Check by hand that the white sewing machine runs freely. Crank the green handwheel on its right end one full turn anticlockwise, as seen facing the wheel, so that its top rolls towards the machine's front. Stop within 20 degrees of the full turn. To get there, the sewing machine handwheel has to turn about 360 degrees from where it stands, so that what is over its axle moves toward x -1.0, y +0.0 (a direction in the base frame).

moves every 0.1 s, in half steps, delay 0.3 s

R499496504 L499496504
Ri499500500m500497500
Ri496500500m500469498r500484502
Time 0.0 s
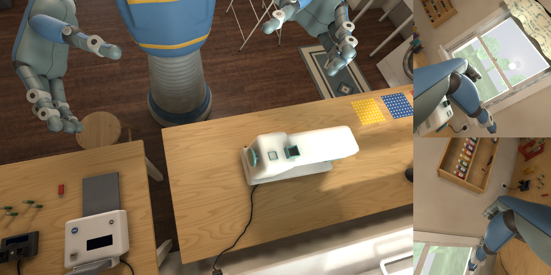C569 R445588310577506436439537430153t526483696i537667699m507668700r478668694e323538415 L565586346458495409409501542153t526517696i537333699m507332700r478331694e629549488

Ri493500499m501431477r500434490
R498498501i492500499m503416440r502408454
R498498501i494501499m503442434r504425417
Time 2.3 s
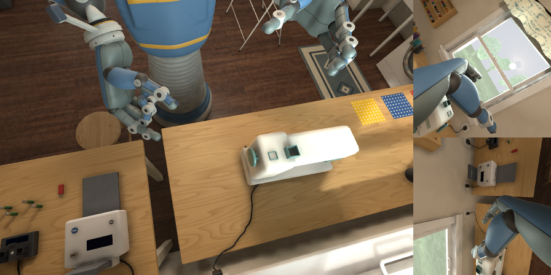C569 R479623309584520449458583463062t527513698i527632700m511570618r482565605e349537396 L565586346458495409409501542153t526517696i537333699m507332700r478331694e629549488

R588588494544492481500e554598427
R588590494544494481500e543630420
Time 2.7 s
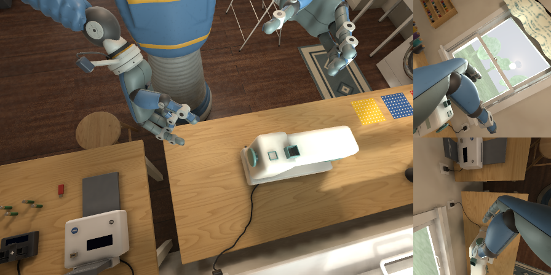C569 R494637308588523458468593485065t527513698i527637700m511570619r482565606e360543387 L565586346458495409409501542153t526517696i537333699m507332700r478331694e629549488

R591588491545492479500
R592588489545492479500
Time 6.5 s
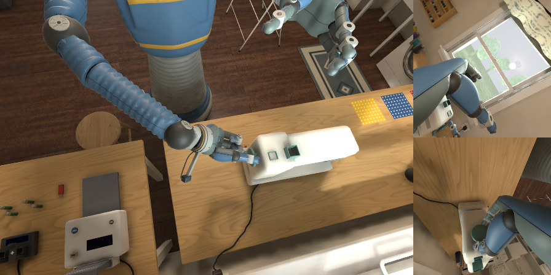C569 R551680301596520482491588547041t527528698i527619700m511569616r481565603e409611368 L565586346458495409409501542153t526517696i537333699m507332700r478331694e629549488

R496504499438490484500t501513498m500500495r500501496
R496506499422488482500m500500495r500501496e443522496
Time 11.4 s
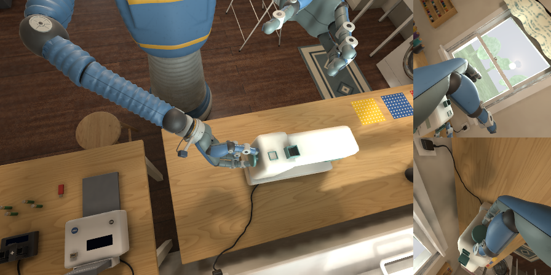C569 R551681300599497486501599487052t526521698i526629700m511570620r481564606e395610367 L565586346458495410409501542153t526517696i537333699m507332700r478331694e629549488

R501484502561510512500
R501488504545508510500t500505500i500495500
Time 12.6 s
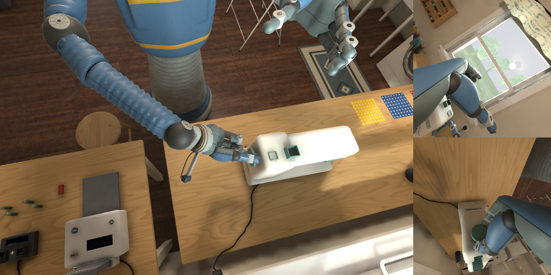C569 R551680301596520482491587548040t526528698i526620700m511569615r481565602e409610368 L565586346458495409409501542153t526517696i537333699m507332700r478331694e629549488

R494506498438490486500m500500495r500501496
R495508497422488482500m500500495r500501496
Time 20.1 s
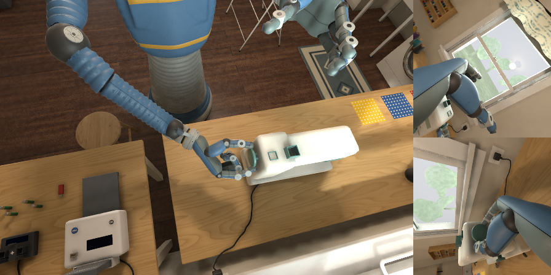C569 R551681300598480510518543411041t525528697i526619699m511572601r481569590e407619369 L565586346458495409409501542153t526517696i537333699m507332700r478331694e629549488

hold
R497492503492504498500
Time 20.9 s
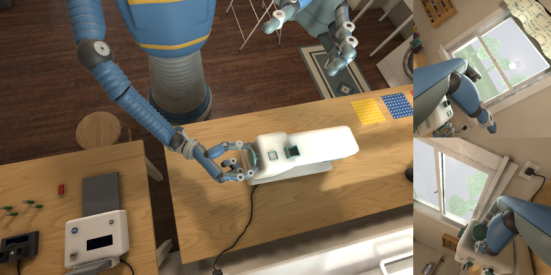C569 R551681299596481519519498402041t525528698i526620700m511572601r481569590e416634374 L565586346458495409409501542153t526517696i537333699m507332700r478331694e629549488

Rt501498500i500502500
R498498506500500500500t501497500i500504500
Rt501493500i500506500m500499503r500499502
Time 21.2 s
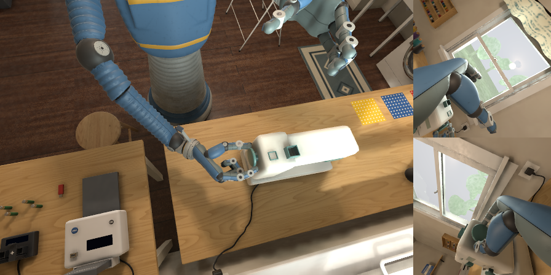C569 R551681299596481519519499402042t525527698i526620700m511572601r481569590e416634374 L565586346458495409409501542153t526517696i537333699m507332700r478331694e629549488

Rt501493500i500506500m500499509r500498508
R497498503t501497500m500500509r500496510
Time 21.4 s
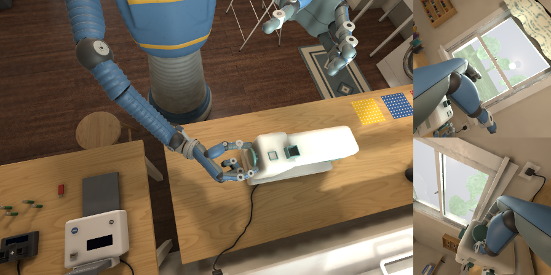C569 R551680299596481519519498402045t525526698i526621700m511572601r481569590e416633374 L565586346458495409409501542153t526517696i537333699m507332700r478331694e629549488

Rt501501500m500500510r500497510
Rm500499509r500498508
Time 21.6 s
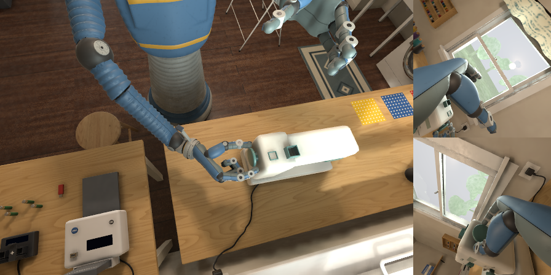C569 R551680300596481519519499402049t525523698i526625700m511571602r481569590e416634374 L565586346458495409409501542153t526517696i537333699m507332700r478331694e629549488

R491496502t500496500i500506500r500500505
R475496500t500489500i500512500m499500504r500500503
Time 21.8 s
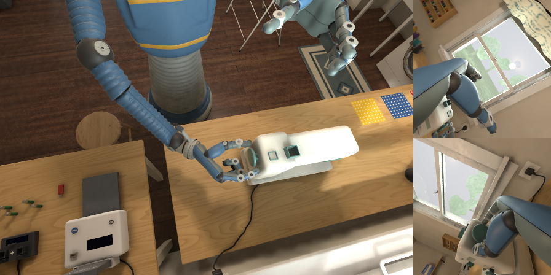C569 R551681300596481519519499402054t526519698i526628700m511571609r481566598e416634374 L565586346458495409409501542153t526517696i537333699m507332700r478331694e629549488

R451494500
R419488500m500500501
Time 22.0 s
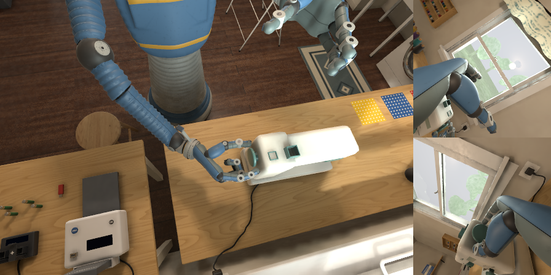C569 R551681300596481519519499402053t526521698i526628700m511570616r482564603e416634374 L565586346458495409409501542153t526517696i537333699m507332700r478331694e629549488

R397482508
R384474517
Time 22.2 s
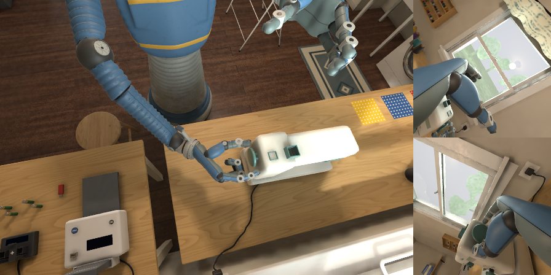C569 R551681299596481519519499402061t526516698i526635700m511570619r481565606e416634374 L565586346458495409409501542153t526517696i537333699m507332700r478331694e629549488

R381468529
R387462539
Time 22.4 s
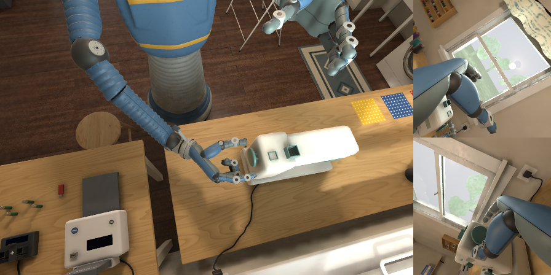C569 R546680299597481518518499402069t526510698i526640700m510570620r481564606e411632373 L565586346458495410409501542153t526517696i537333699m507332700r478331694e629549488

R400460544
R422464540e435462495
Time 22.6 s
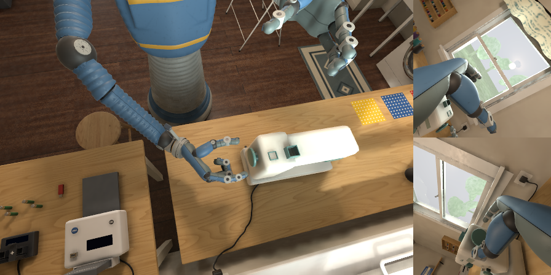C569 R538679299597481517517499401069t526510698i526640700m511570620r481564606e402628370 L565586346458495410409501542153t526517696i537333699m507332700r478331694e629549488

R446472533e461476498
R470482519e490492499
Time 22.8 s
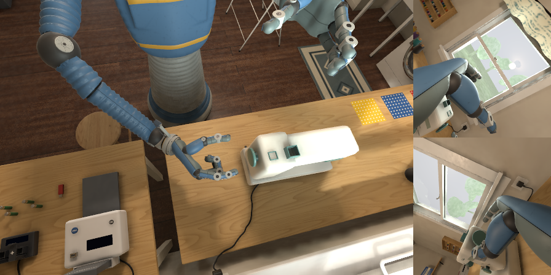C569 R529677302597482516517500401069t526510698i526640700m511570620r481564606e393624369 L565586346458495410409501542153t526517696i537333699m507332700r478331694e629549488

R487490511e506502500
hold
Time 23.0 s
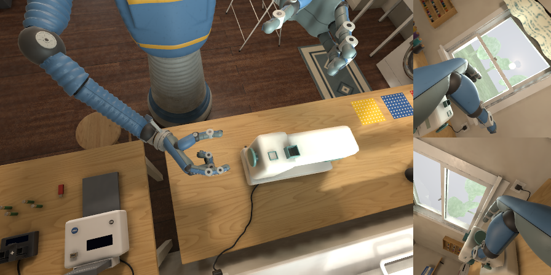C569 R522674305597482516517500401069t526510698i526640700m511570620r481564606e384620368 L565586346458495410409501542153t526517696i537333699m507332700r478331694e629549489

hold
hold
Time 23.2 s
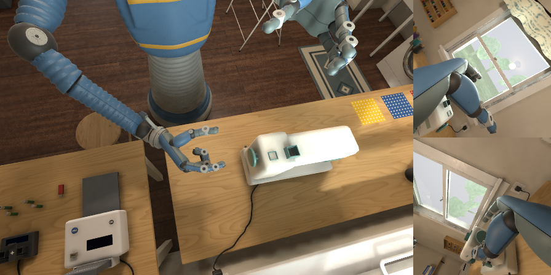C569 R518672307597482517517499401069t526510698i526640700m511570620r481564606e381617368 L565586346458495410409501542153t526517696i537333699m507332700r478331694e629549488

hold
R497496503
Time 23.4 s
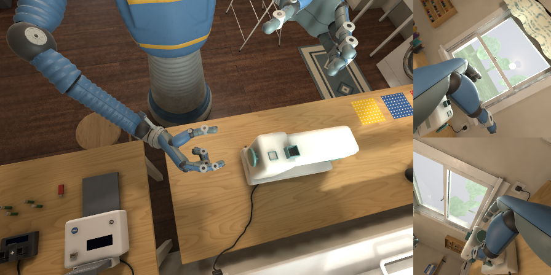C569 R518672307597481518518499402069t526510698i526640700m511570620r481564606e382617368 L565586346458495409409501542153t526517696i537333699m507332700r478331694e629549488

hold
R497496503
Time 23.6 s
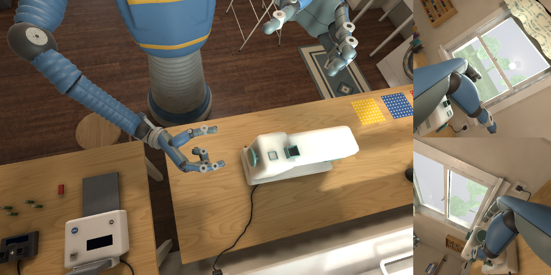C569 R518672307596481519519499402069t526510698i526640700m511570620r481564606e382617368 L565586346458495410409501542153t526517696i537333699m507332700r478331694e629549488

hold
hold
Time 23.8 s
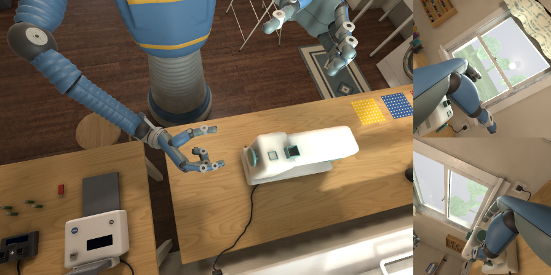C569 R518672307596481519519499402069t526510698i526640700m511570620r481564606e382617368 L565586346458495410409501542153t526517696i537333699m507332700r478331694e629549488

hold
hold
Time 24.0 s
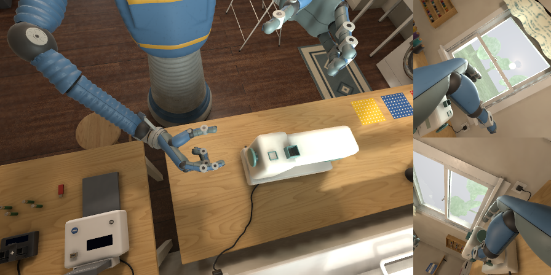C569 R518672307596481519519499402069t526510698i526640700m511570620r481564606e382617368 L565586346458495409409501542153t526517696i537333699m507332700r478331694e629549488

hold
hold
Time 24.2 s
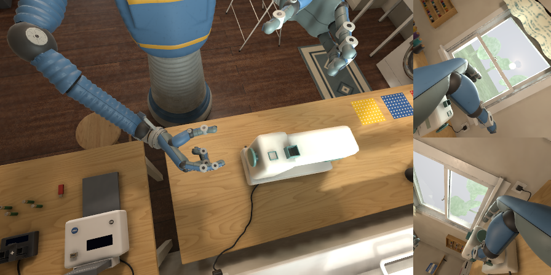C569 R518672308596481519519499402069t526510698i526640700m511570620r481564606e382617368 L565586346458495409409501542153t526517696i537333699m507332700r478331694e629549488

done
